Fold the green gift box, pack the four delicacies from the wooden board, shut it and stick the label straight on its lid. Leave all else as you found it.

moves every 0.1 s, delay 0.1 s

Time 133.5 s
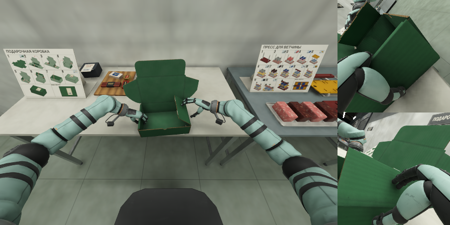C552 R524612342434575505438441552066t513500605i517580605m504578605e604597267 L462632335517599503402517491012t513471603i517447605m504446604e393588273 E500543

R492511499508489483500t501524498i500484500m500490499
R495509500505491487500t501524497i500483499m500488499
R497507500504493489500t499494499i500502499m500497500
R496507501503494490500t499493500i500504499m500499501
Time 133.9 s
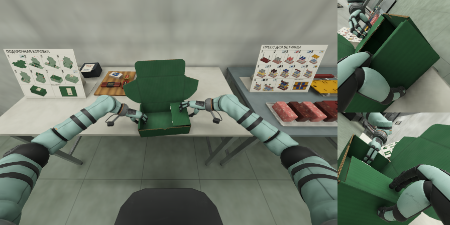C552 R522617341455589507416456532039t513516604i517565606m503569604e603592274 L461632335517599503402517491012t513471603i517447605m504446604e393588274 E500543

R495508501502494491500t499491500i500506499
R497507500502494491500t500497500i500501500
R499504500501496494500m501498501
Rt500501500 Lt500503500i500499500m500499500
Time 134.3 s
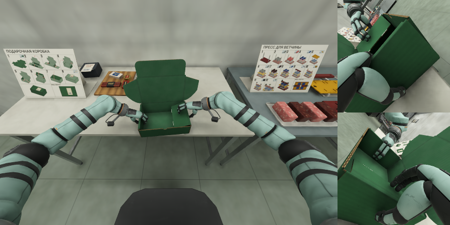C552 R521620341467594508409466523051t512508604i517571605m503572605e601589278 L462632335517599503402517491012t513471603i517447605m504446604e393588274 E500543

Rm501496500 Lt500504501m500499501
Rm500496500 Lt500504501i500498501
R499502500500499499500t500503500i500497500m500499500 Lt500503501m500499501
R500505501499496495500t501508500i500495500m500497500 Lt500502500i500499500
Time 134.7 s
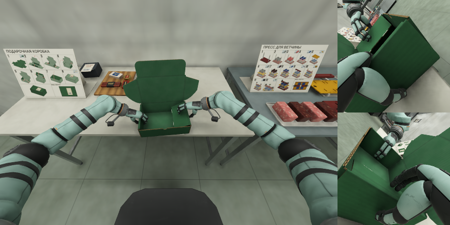C552 R521620341468594508408467522050t512508604i517570605m504572606e601589278 L462632335517599503402517491016t513474604i517446605m504445605e393588274 E500543

R500508502498492491500
R500510502497490489500 Lt500501500
R500511502497490488500t500505499i500495499m500496499
R500511501498489488500t500505499m500496499
